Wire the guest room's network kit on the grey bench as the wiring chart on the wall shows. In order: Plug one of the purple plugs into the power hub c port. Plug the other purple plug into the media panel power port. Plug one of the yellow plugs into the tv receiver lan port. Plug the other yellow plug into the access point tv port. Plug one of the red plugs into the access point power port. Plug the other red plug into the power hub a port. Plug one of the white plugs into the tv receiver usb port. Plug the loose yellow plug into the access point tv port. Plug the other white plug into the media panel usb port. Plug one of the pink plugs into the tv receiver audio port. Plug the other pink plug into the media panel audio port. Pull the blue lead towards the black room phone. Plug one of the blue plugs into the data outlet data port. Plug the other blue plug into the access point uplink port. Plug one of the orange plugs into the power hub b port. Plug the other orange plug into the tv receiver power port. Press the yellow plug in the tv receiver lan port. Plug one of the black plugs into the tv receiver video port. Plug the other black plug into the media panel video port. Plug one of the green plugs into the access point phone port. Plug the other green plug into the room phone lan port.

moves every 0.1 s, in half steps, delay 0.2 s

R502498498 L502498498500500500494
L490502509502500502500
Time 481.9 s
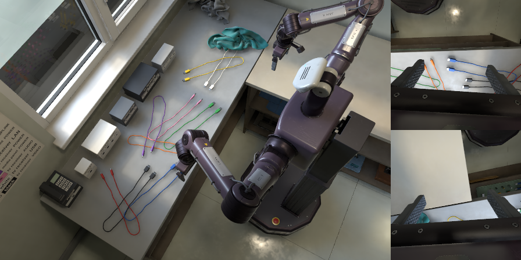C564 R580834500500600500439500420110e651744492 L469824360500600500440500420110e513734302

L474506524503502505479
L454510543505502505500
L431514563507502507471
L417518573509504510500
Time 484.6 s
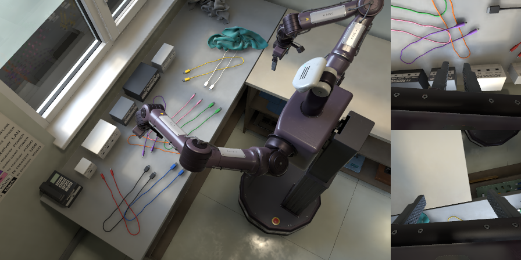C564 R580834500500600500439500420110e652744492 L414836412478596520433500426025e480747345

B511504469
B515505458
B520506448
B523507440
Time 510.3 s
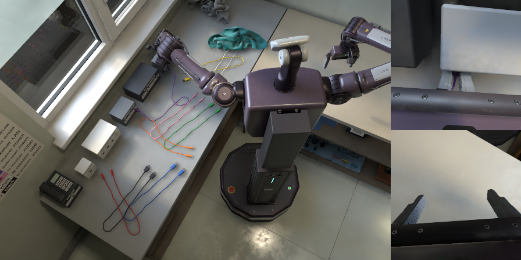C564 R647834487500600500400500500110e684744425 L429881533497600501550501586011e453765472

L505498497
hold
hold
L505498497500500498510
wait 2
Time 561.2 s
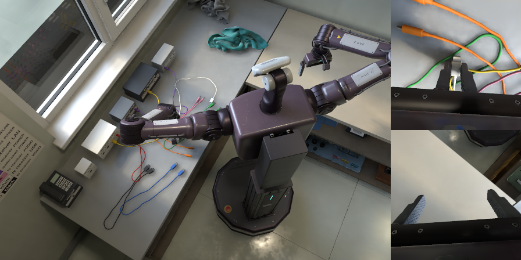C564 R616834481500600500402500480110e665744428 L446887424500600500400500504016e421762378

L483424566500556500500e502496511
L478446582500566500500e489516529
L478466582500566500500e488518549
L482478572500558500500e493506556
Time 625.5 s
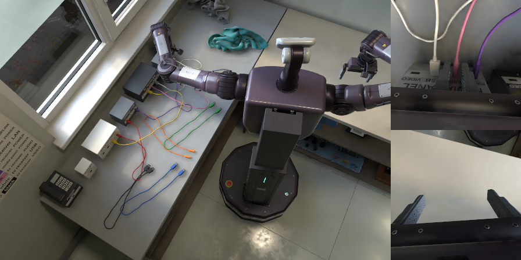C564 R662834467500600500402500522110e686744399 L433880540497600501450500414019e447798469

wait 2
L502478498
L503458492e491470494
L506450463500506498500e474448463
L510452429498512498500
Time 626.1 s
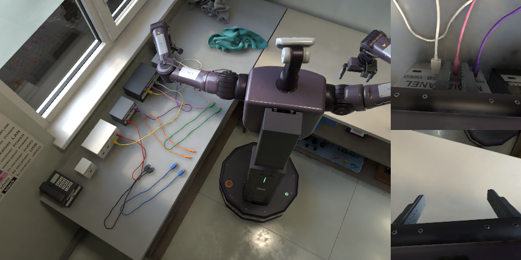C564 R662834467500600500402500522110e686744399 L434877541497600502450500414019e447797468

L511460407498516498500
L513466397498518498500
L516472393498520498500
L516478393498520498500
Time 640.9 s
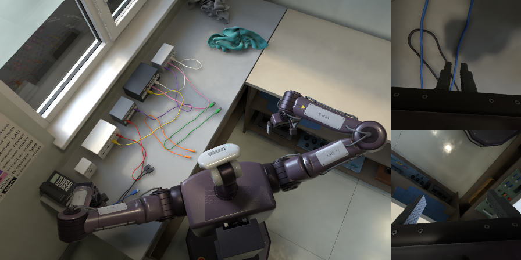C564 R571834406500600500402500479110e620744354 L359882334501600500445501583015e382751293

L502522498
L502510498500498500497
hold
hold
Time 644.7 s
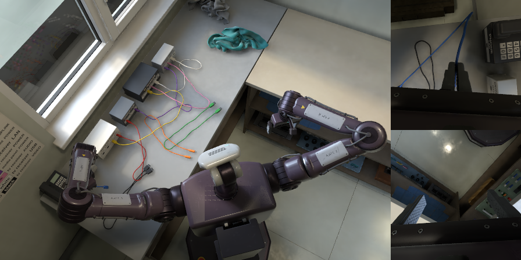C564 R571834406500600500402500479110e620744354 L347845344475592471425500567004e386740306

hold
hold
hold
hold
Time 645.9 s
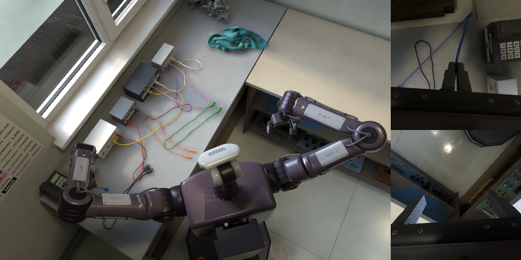C564 R571834406500600500402500479110e620744354 L347845344475592471425500567004e386740306

hold
hold
hold
hold
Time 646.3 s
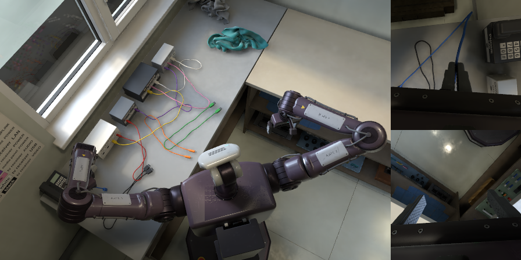C564 R571834406500600500402500479110e620744354 L347845344475592471425500567004e386740306

hold
hold
hold
hold
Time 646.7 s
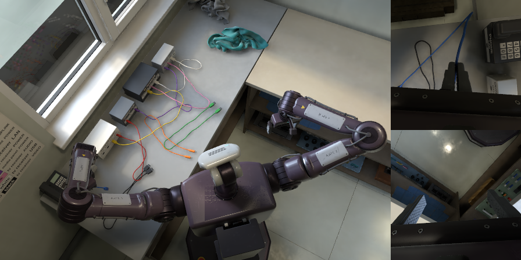C564 R571834406500600500402500479110e620744354 L347845344475592471425500567004e386740306

hold
hold
hold
hold
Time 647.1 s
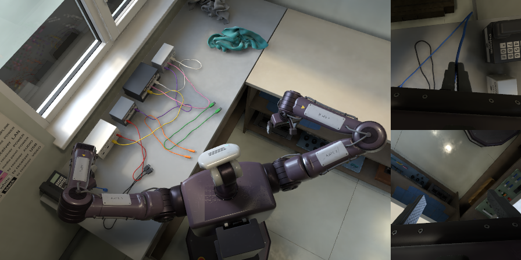C564 R571834406500600500402500479110e620744354 L347845344475592471425500567004e386740306

hold
hold
hold
hold
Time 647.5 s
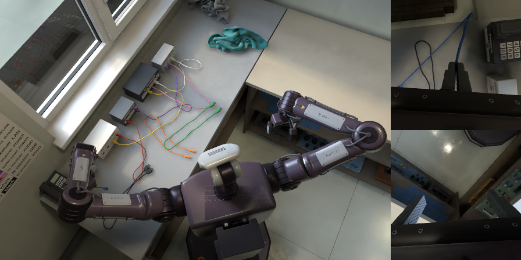C564 R571834406500600500402500479110e620744354 L347845344475592471425500567004e386740306

hold
hold
hold
hold
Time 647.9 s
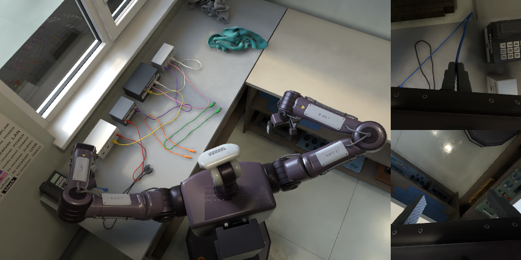C564 R571834406500600500402500479110e620744354 L347845344475592471425500567004e386740306

hold
hold
hold
hold
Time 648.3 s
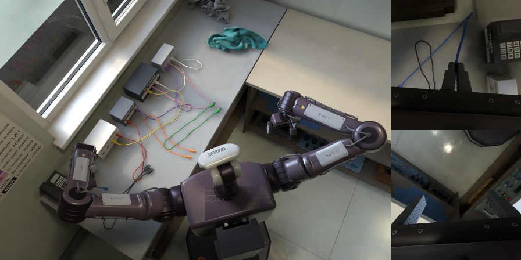C564 R571834406500600500402500479110e620744354 L347845344475592471425500567004e386740306

hold
hold
hold
hold
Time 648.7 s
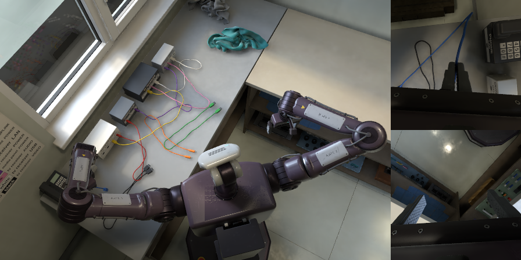C564 R571834406500600500402500479110e620744354 L347845344475592471425500567004e386740306

L500516498505498497500
L499536496507498493500
L497550495512498490500
L497554495514498490500
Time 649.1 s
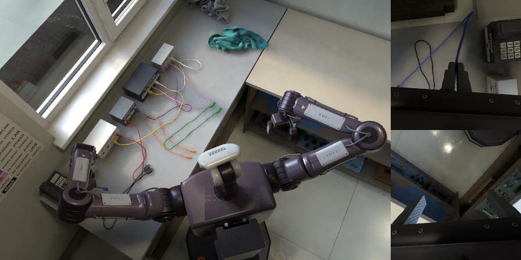C564 R571834406500600500402500479110e620744354 L347845344475592471425500567004e386741305

L497556493514498490500
L495554491514498488500
L496554489514498488500
L496554489516500490500
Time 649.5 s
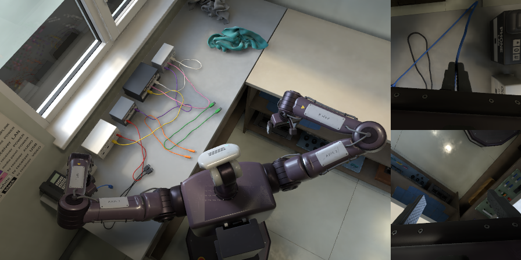C564 R571834406500600500402500479110e620744354 L346859343484597480424501565004e382747302

L494554487514500490500
L494552485514500490500
L494550485512500492500
L492548485509500493500
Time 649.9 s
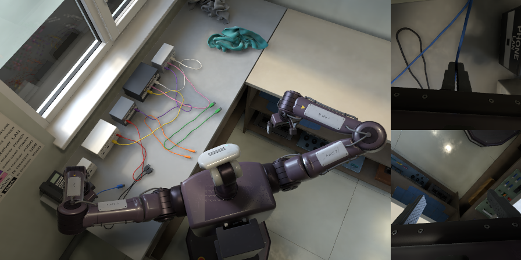C564 R571834406500600500402500479110e620744354 L345871341493599490424501565004e380753299

L494546485509500493500
L496542485507500495500
L498532489
L499522494502500500517
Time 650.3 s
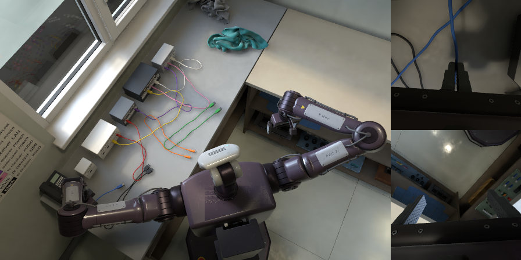C564 R571834406500600500402500479110e620744354 L343881338499600497424501565004e378759298

L501510496
hold
hold
hold
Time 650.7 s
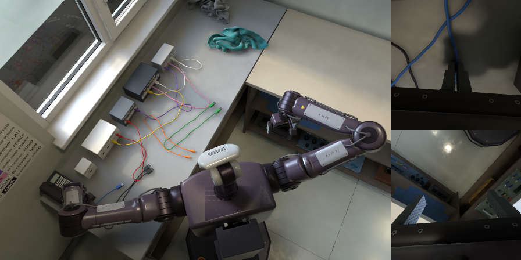C564 R571834406500600500402500479110e620744354 L342888336501600500424500565004e377763298

hold
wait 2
L502476498
L506452501500500500503
L520432513500504500500
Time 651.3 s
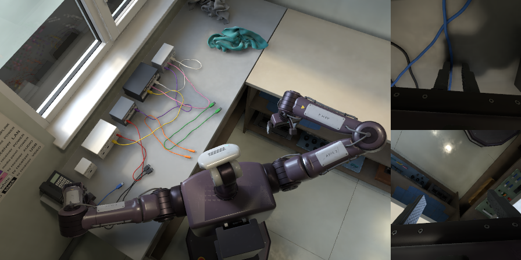C564 R571834406500600500402500479110e620744354 L342888336500600500424500565021e377763298

L542424529500510500506
L559428548500516500500e518456503
L573444563500520500500e511470508
L580470568500520500500e500496514
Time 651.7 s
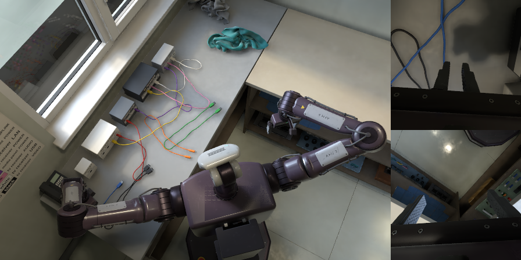C564 R571834406500600500402500479110e620744354 L347875340500600500426500567021e381753296

L578492566500520500500
L562504551500516498500
L541506533500512498500
L522504516
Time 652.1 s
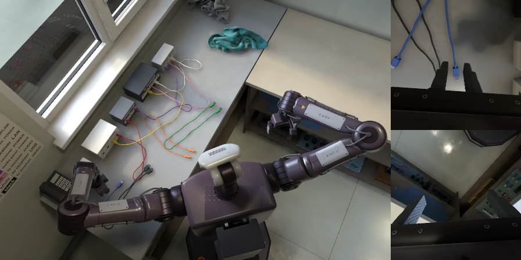C564 R571834406500600500402500479110e620744354 L364868354500600500437500578027e381750299

hold
hold
hold
L504514503500490500500
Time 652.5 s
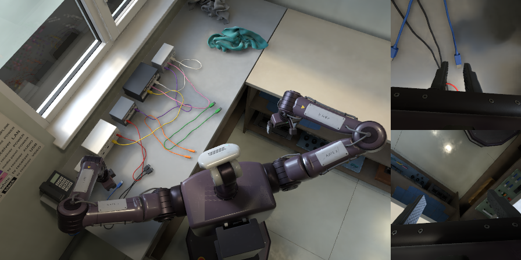C564 R571834406500600500402500479110e620744354 L369869359501600500441501581027e380753300

L507532509500478500500
L510552512500468500500
L512562514500464500500
L509560508500474500500
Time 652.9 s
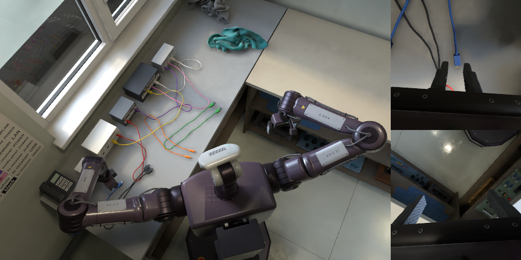C564 R571834406500600500402500479110e620744354 L370874360501600500433501574027e378758301

L504550501
L502536498500498502500
L502524498500500502474
hold
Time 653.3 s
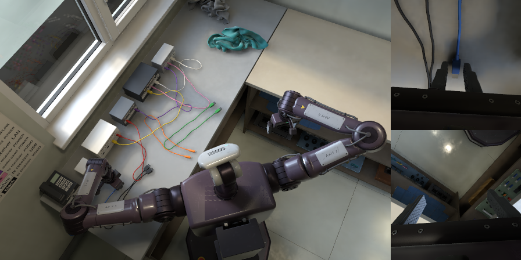C564 R571834406500600500402500479110e620744354 L371887362501600500422501563027e374773302

hold
L502498498
hold
hold
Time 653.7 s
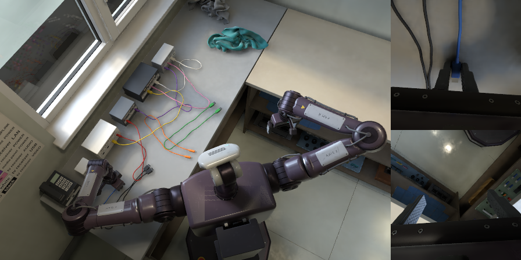C564 R571834406500600500402500479110e620744354 L371889362500600500422501563015e374777301

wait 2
L502478498
L500454500500496500500
L491438503500482500500
L487432504500468500500
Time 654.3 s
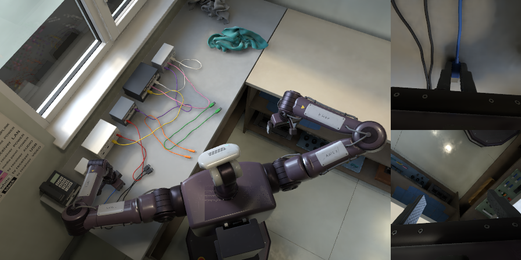C564 R571834406500600500402500479110e620744354 L372887362500600500422501563014e374775302

L483446505500456500500
L479464505500448500500
L476476508500442500500e498504500
L474480510500438500500
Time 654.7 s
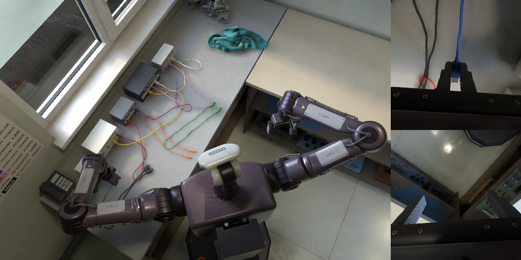C564 R571834406500600500402500479110e620744354 L369874364500600500410500544014e376765301

L474486508500436500500
L472490510500434500500
L472494510500432500500
L474498508500432502500
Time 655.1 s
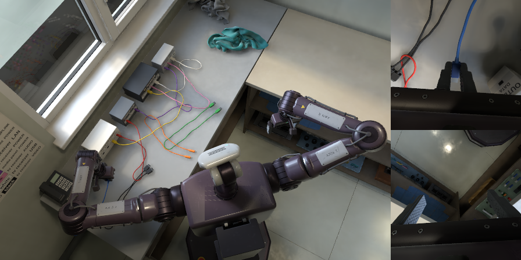C564 R571834406500600500402500479110e620744354 L363870366500600500400500498014e375767301

L474504510502432502500
L472508510502432500500
L470514509502436500500e498590510
L470520511500442502500e501578518
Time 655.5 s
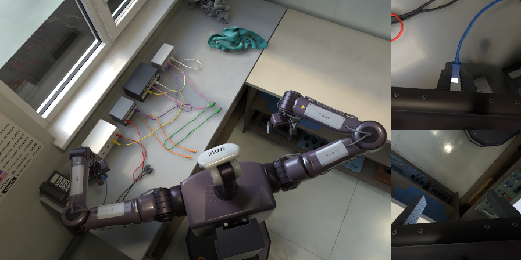C564 R571834406500600500402500479110e620744354 L356870369500600500415500447014e374777301

L469528513500456502500e502556527
L469532517500474502500e503542533
L475534514500488502500
L482526511
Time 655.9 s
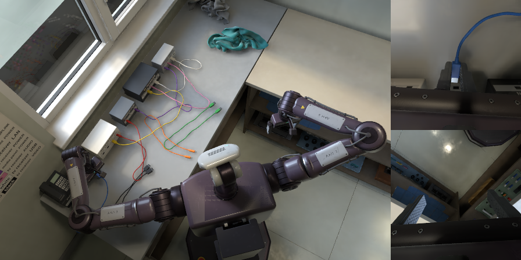C564 R571834406500600500402500479110e620744353 L349875372499600501445500416014e374793304

R503500496 L491514503
L498502500
hold
hold
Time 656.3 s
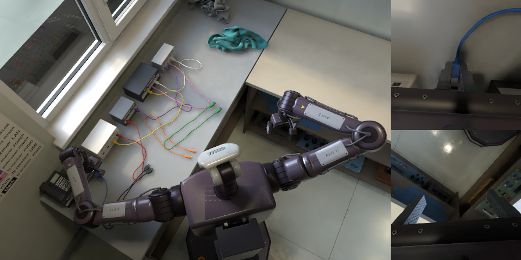C564 R571834406500600500402500479110e620744354 L345881375499600500450500414014e375798309

hold
hold
L500498500e499498506
L496496501e499496508
L491494503
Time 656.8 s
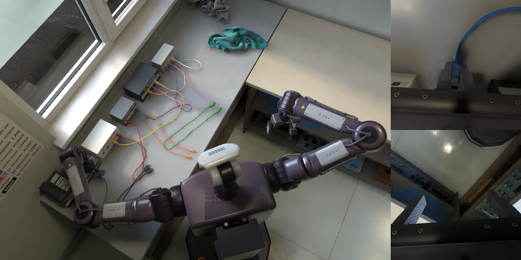C564 R571834406500600500402500479110e620744354 L345881375499600500450500414014e375798309

L491496503
L493498503
L493498503
L491498503
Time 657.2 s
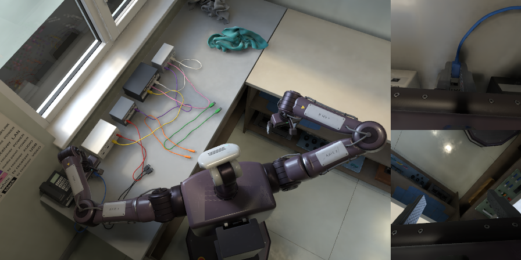C564 R571834406500600500402500479110e620744353 L343881376499600500450500414014e374798311

L491498503502500502500e498496510
L491498505
L489498506
L487498508
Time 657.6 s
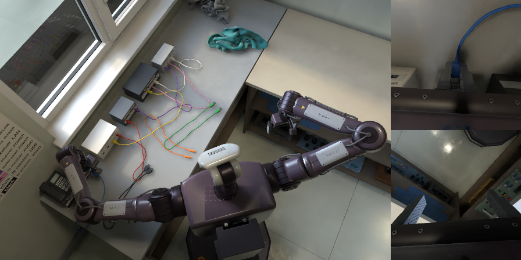C564 R571834406500600500402500479110e620744353 L341881377499600501449500414014e374799313

L487500508503500505500
L484500510
L480500509503498505500
L487500506e497492506
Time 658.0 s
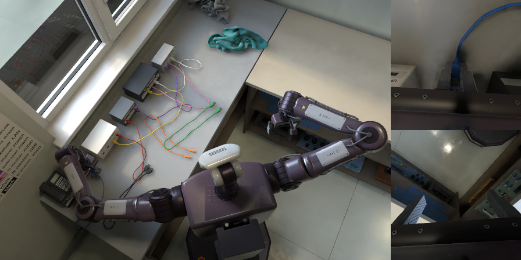C564 R571834406500600500402500479110e620744354 L340881377498600501449500414014e375799314

L496498501e497490495
L500498500502500500500e499496496
L505498497
L505498495500500500500
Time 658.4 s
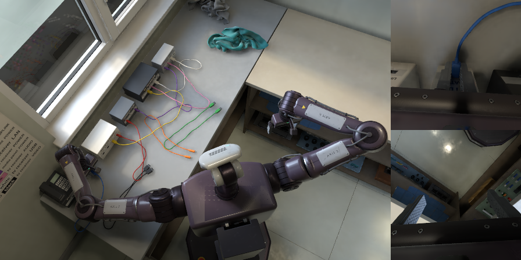C564 R571834406500600500402500479110e620744354 L339881378498600501450500414014e375798315

hold
hold
L505498497500500500510
L505498497500500500509
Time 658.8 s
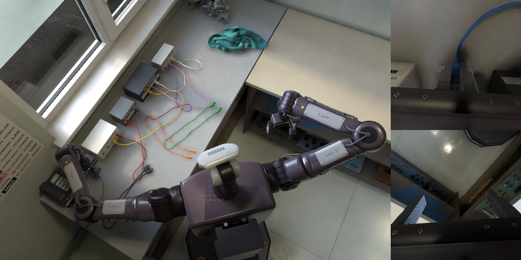C564 R570834406500600500402500479110e620744353 L339881378498600501450500414014e374798314

hold
hold
hold
hold
L502498498
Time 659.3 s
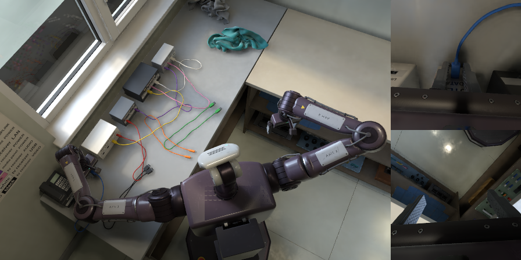C564 R571834406500600500402500479110e620744353 L339881378498600501450500414023e374798314

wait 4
L505474497
L511450494500506500503e493464491
L531446473500530500500
L553454450498552498500
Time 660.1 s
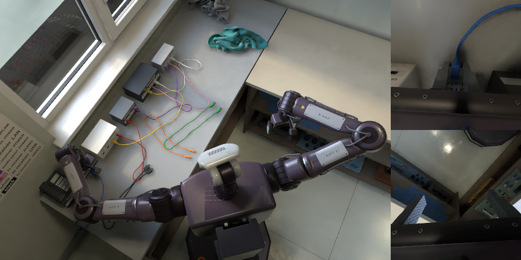C564 R571834406500600500402500479110e620744353 L340879377498600501450500414023e374797313

L569462437498566498500
L574468433498572498500
L576474434498576498500
L574478435498576498500
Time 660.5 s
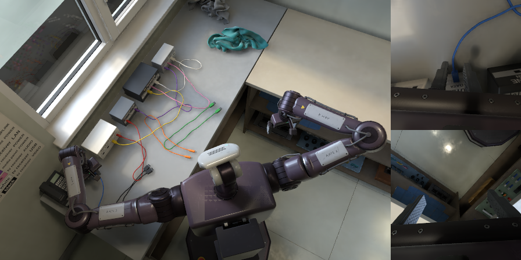C564 R571834406500600500402500479110e620744353 L347870370499600501428500431026e374782300

L569484439498570498500
L564488446500562498500
L547492459500546498500
L529494472500530498500
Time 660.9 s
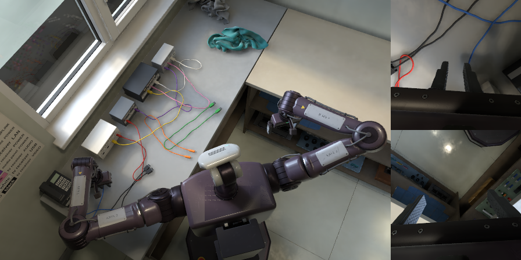C564 R571834406500600500402500479110e620744354 L365864354500600500401500487026e379765288

L514496486500514500500
L505498495500504500500
hold
hold
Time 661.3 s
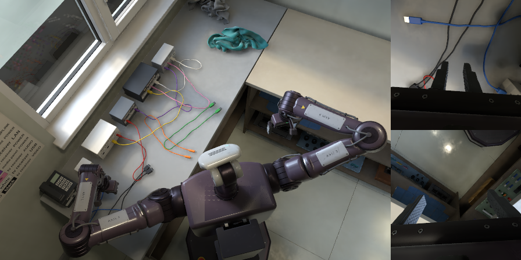C564 R571834406500600500402500479110e620744354 L372863348501600500401501511026e383759283

hold
B495504500
B486512500
B476521499
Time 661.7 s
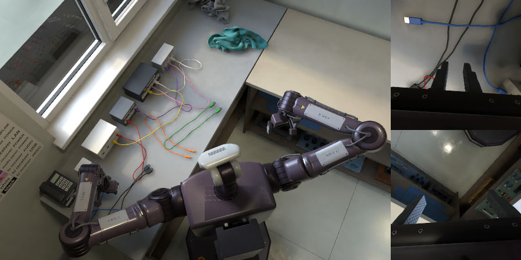C564 R571834406500600500402500479110e620744354 L372863347501600500401501512026e383759283

B467528499
B460534499
B456538499
B454540498
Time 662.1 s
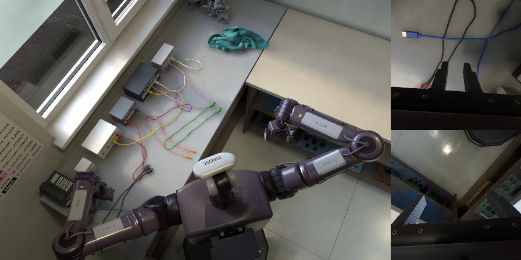C564 R565834395499600499402499479110e615744342 L367863337500600499401500512026e377758272

B453540498
B456537498
B460534499
B466529499
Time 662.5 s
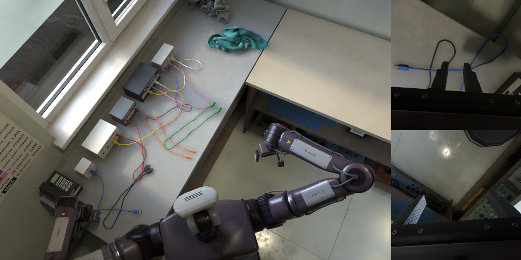C564 R553834370500600500402500479110e602744318 L353863313501600500401501513026e364759249

L504498503 B474522499
B483514499
B493506500
hold
